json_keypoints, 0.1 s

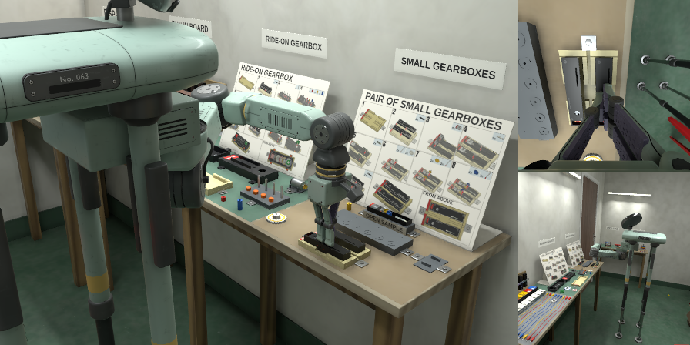R 538 -114 46, 0 0 -100, -100 0 0, 0. Base. Camera -261 -836 628, 59 71 -37, 77 -64 -1
{"arm": {"points": [538.2, -114.6, 165.7, 548.1, -114.4, 45.7, 528.1, -114.4, 45.7]}, "base": [0.0, 0.0, 0.000]}

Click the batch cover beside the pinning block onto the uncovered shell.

{"arm": {"points": [538.2, -114.6, 180.7, 558.1, -114.3, 60.6, 518.1, -114.5, 60.7]}, "base": [-0.1, 0.2, 0.000]}
